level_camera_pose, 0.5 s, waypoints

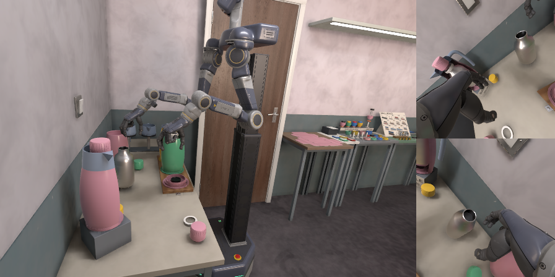R -379 351 1157, 0 100 0, -83 1 -56, 62, tips 15 8 125, 24 85 125, 6 86 125, -10 40 66, -21 39 60. L -131 323 907, 0 100 0, 96 0 27, 64, tips 15 -7 124, 24 -86 125, 7 -86 125, -10 -40 66, -21 -39 60. Base. Camera 635, 2 29 96, 100 -8 0
R405588539500600500417501444062t500500500i500500500m500500500r500500500l500500500 L467581477500600500596500527064t500500500i500500500m500500500r500500500l500500500 B500500500

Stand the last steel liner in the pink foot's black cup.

R400596519500600500430500429063t500501500m500499500r499500500 Lm500501500
